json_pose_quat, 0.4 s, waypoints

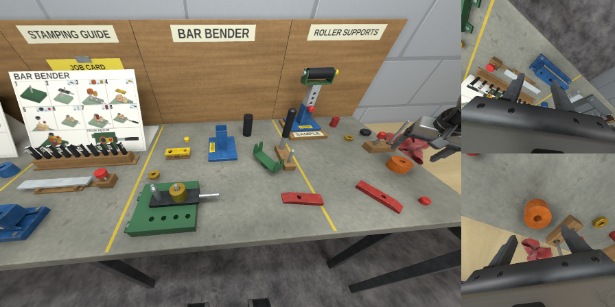R 473 -630 77, 25 -23 -94, 68 74 0, 88. L 282 479 200, 16 9 -98, -50 87 0, 54. Base. Head -3 42. Camera 123 -4 411, 74 -4 -67, -5 -100 0
{"right": {"position": [0.473, -0.630, 0.077], "rotation": [0.160, 0.358, 0.918, -0.061], "gripper": 0.088}, "left": {"position": [0.282, 0.479, 0.200], "rotation": [0.088, -0.257, 0.962, 0.022], "gripper": 0.054}, "base": [0.000, 0.000, 0.000], "head": [-0.053, 0.733]}

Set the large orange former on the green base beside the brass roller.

{"right": {"position": [0.465, -0.619, 0.069]}, "left": {"position": [0.282, 0.479, 0.199], "rotation": [0.088, -0.257, 0.962, 0.023]}, "head": [-0.064, 0.730]}
